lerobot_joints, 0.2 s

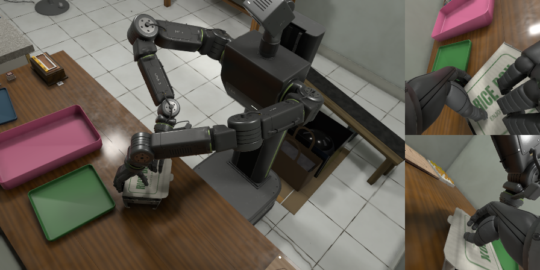R joints 113 30 -128 116 9 -37 110, 546 6 75, 37 28 -88, 72 51 47, 13, tips 13 26 104, 18 52 105, 3 52 105, -11 53 102, -23 54 92. L joints 103 0 -120 45 -59 60 168, 640 -7 62, -15 28 -95, -62 72 31, 66, tips 12 0 105, 18 -79 105, 3 -78 105, -11 -79 103, -23 -77 91. Torso joints 603. Base. Camera 927 499 994, -49 -42 -76, -72 69 9
{"right_j1.pos": 113.1, "right_j2.pos": 29.5, "right_j3.pos": -127.9, "right_j4.pos": 116.4, "right_j5.pos": 8.9, "right_j6.pos": -37.2, "right_j7.pos": 110.3, "right_grip.pos": 17, "right_thumb_x.pos": 12.8, "right_thumb_y.pos": 26.1, "right_thumb_z.pos": 104.1, "right_index_x.pos": 18.0, "right_index_y.pos": 51.8, "right_index_z.pos": 104.8, "right_middle_x.pos": 3.0, "right_middle_y.pos": 52.4, "right_middle_z.pos": 105.0, "right_ring_x.pos": -10.6, "right_ring_y.pos": 52.6, "right_ring_z.pos": 102.3, "right_little_x.pos": -23.1, "right_little_y.pos": 54.1, "right_little_z.pos": 91.8, "left_j1.pos": 103.3, "left_j2.pos": -0.1, "left_j3.pos": -119.5, "left_j4.pos": 45.2, "left_j5.pos": -59.3, "left_j6.pos": 60.5, "left_j7.pos": 167.5, "left_grip.pos": 82, "left_thumb_x.pos": 12.2, "left_thumb_y.pos": -0.1, "left_thumb_z.pos": 104.6, "left_index_x.pos": 17.7, "left_index_y.pos": -79.1, "left_index_z.pos": 105.3, "left_middle_x.pos": 3.1, "left_middle_y.pos": -78.5, "left_middle_z.pos": 105.2, "left_ring_x.pos": -10.8, "left_ring_y.pos": -78.9, "left_ring_z.pos": 102.6, "left_little_x.pos": -22.9, "left_little_y.pos": -77.1, "left_little_z.pos": 90.9, "t1.pos": 603.0, "forward.pos": 0.0, "left.pos": 0.0, "turn_left.pos": 0.0}

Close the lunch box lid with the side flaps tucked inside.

{"right_j1.pos": 112.9, "right_j2.pos": 29.5, "right_j3.pos": -128.0, "right_j4.pos": 116.3, "right_j5.pos": 8.8, "right_j6.pos": -37.2, "right_j7.pos": 110.3, "right_grip.pos": 21, "right_thumb_x.pos": 11.6, "right_thumb_y.pos": 22.0, "right_thumb_z.pos": 105.5, "right_index_x.pos": 18.0, "right_index_y.pos": 51.8, "right_index_z.pos": 104.8, "right_middle_x.pos": 3.0, "right_middle_y.pos": 52.5, "right_middle_z.pos": 105.1, "right_ring_x.pos": -10.6, "right_ring_y.pos": 52.0, "right_ring_z.pos": 102.3, "right_little_x.pos": -23.0, "right_little_y.pos": 54.2, "right_little_z.pos": 91.8, "left_j1.pos": 101.8, "left_j2.pos": 1.6, "left_j3.pos": -117.8, "left_j4.pos": 42.3, "left_j5.pos": -57.8, "left_j6.pos": 62.9, "left_j7.pos": 163.9, "left_grip.pos": 81, "left_thumb_x.pos": 12.3, "left_thumb_y.pos": -0.2, "left_thumb_z.pos": 104.6, "left_index_x.pos": 17.6, "left_index_y.pos": -78.1, "left_index_z.pos": 105.0, "left_middle_x.pos": 3.2, "left_middle_y.pos": -78.2, "left_middle_z.pos": 104.9, "left_ring_x.pos": -10.8, "left_ring_y.pos": -79.1, "left_ring_z.pos": 102.6, "left_little_x.pos": -23.4, "left_little_y.pos": -79.7, "left_little_z.pos": 89.7, "t1.pos": 602.9, "forward.pos": 0.0, "left.pos": 0.0, "turn_left.pos": 0.0}
